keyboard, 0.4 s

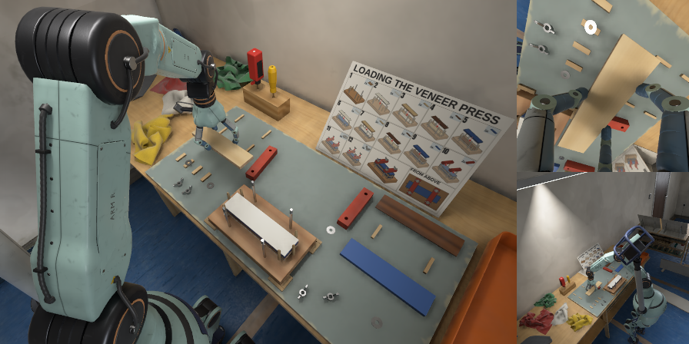R -174 610 600, 0 100 0, 68 0 74, 83, tips 0 -33 146, 46 35 146, -46 34 146. Base. Camera 741, -6 79 61, 100 7 0

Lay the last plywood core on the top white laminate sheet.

> d25 r45 s53 x15
